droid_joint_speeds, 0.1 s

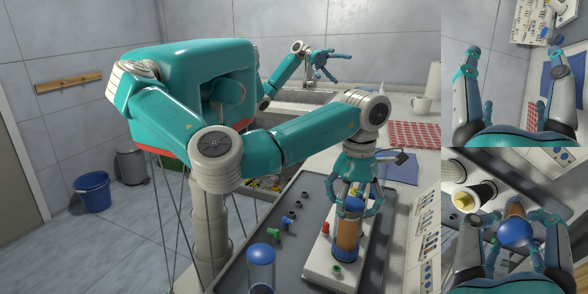R joints 65 29 -49 79 66 -103 156, 520 -139 179, 0 0 -100, -22 -98 0, 61, tips 0 -36 123, 36 0 123, 0 38 123, -37 0 123. L joints -13 37 64 122 -72 84 -149, 299 500 361, 82 -52 -23, -56 -72 -41, 126, tips 0 73 123, 73 0 123, 0 -73 123, -73 0 123. Torso joints 529. Base. Camera 603 -714 566, -54 74 -40, 82 56 -7

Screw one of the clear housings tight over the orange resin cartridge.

[0.00, 0.01, -0.03, 0.02, 0.02, 0.02, -0.24, 0.51, 0.000, 0.000, 0.000, 0.011, 0.000, 0.000, 0.000, 0.000, 0.000, 0.000, 0.000, 0.000, 0.00, 0.00, 0.00, 0.00, 0.00, 0.00, 0.00, 0.00, 0.000, 0.000, 0.000, 0.000, 0.000, 0.000, 0.000, 0.000, 0.000, 0.000, 0.000, 0.000, 0.000, 0.000, 0.000, 0.00]
